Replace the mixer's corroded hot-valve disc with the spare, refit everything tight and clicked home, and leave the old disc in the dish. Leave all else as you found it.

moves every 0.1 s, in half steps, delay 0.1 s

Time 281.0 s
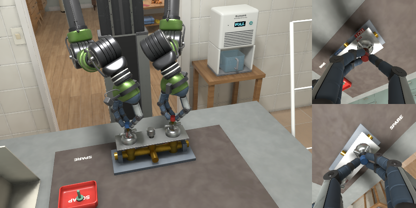C530 R474628442494600504416493554009t500485644i512511646m488510646e427599523 L510628450494600504584507446009t500518644i512494645m488490645e513597539

hold
R498504504 L500502506
R498508504 L498504508
R498510504 L498506508
R500508504t500512496m500489495 L498506506
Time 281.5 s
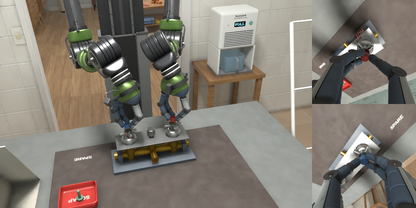C530 R474628442494600504416493554009t500485644i512511646m488510646e427600523 L510628451494600504584507446009t500518644i512494645m488490645e513598540

R500508504 L500506504
R500508502 L500508502
hold
hold
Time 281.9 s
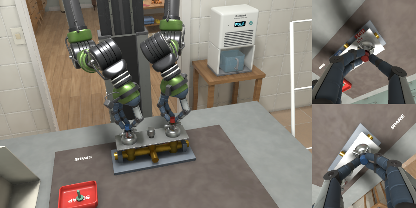C530 R474630442494600504416493554009t500484645i512511646m488510646e427600524 L510630451494600504584507446009t500518644i512494645m488490645e513598540

hold
R500500504t500515494i500488495m500487494 L500502502t500488495i500510495m500512494
R500504504t500519491i500484493m500484492 L500504502t500483493i500513493m500516492
R500508502t500520491m500483492 L500508502i500514493
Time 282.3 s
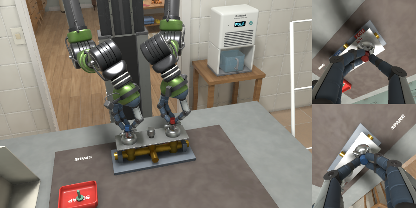C530 R474631442494600504416493554009t500484645i512511646m488510646e427600524 L510631451494600504584507446009t500518644i512495645m488491645e513598541

R500510502 L500510502t500482493m500517493
R500512502i500484493 L500512502i500513494m500517492
R498514502 L500514502
R498516502 L500516502
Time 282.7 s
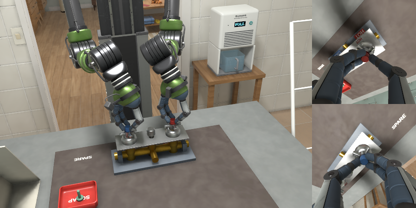C530 R474631442494600503416493554008t500485644i512511645m488510645e427600524 L510631451494600503584507446008t500518644i512496644m488491645e513598541

R498516502 L500516502
hold
hold
R498506502 L500506500
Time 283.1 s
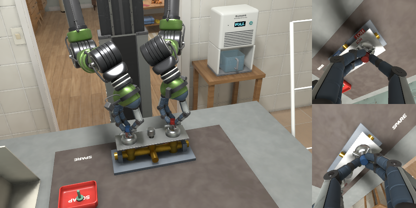C530 R474632442495600503416494554008t500485644i512511645m488509645e427600524 L510632451494600503584507446007t500518644i512496644m488491645e513598541

R498500502 L500498500
R498496502 L500494502
R498492502 L500492502
L500492502
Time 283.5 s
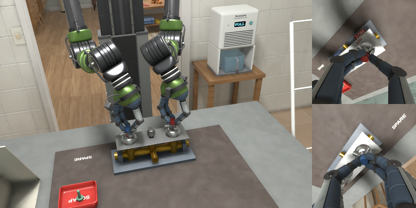C530 R474632442494600504416493554008t500485644i512511645m488509645e427600524 L510632451494600503584507446007t500518644i512496644m488491645e513598541

R498492504 L500492502
hold
hold
Rt500515494i500487495m500488495 Lt500487495i500509496m500513494
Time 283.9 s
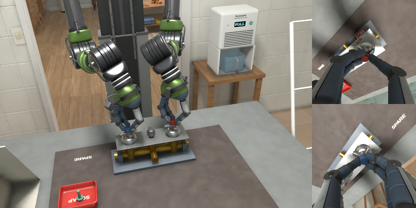C530 R474631442494600504416493554008t500485644i512511646m488509646e427600524 L510631451494600504584507446008t500518644i512495645m488491645e513598541

Rt500505498i500496498m500496498 Lt500495498i500503498m500505498
Rt500499500i500501500m500501500 Lt500501500i500499500m500499500
Rt500498500i500502500m500502500 Lt500502500i500498500m500498500
Rt500498500i500503500m500503500 Lt500503500i500498500m500497500
R500496502t500497500i500504500m500504500 Lt500504500i500497500m500497500
Rt500493500i500509500m500510500 Lt500507501i500486500m500490500
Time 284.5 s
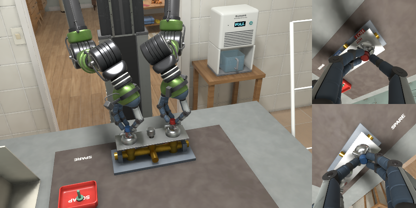C530 R474631442494600504416493554014t500481645i512513646m488512646e427600524 L510631451494600503584507446013t500520644i512492646m488488646e513598541

Rt500493500 Lt500505501i500485501
Rt500497500 Lt500501501i500488501
Lt500498501i500495501m500496501
R500498502t500497500i500506500m500507500 L500496502t500503500i500493500m500493500
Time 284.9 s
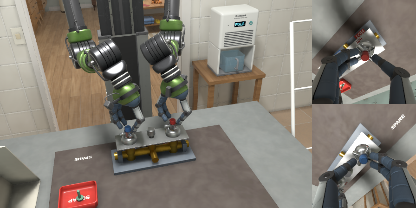C530 R474631442494600504416493554028t500475645i512521646m488520646e427600524 L510631451494600503584507446029t500526645i512481646m488480646e513598541

R500486502t500488500i500514500m500514500 L500486504t500512500i500486500m500485500
R498472504t500479500i500521500m500522500 L500472504t500521500i500478500m500478500
R492456506t500474500i500526500m500526500 L506456508500498498500t500526500i500474500m500474500
R480446509498500498500t500472500i500528500m500528500 L515446515t500528500i500472500m500472500
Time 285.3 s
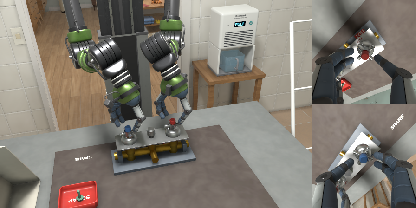C530 R474629442494600504416493554050t500465645i512533647m488533646e427600524 L510629451494600503584507446052t500535646i512467647m488466646e513598540

R457446514t500474500i500527500m500526500 L533446529498498496500t500525500i500474500m500474500
R435452519496500496500t500483500 L548452546496500494500
R419456525496500494500 L560458556496500494500
R417460527496498494500 L564460559496500494500
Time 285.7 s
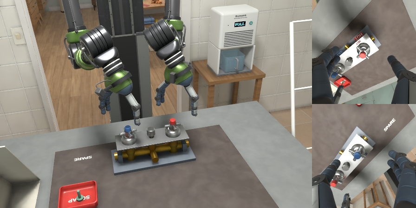C530 R469621444495600503416495554108t500436646i512562647m488562647e425600525 L514621454495600503584505447109t500564646i512438647m488438647e514599542

R429468523498500494500 L556468550496500494500
R447476516498500496500 L540478538
R472488509 L523488521
R488494504 L510494508500500498500
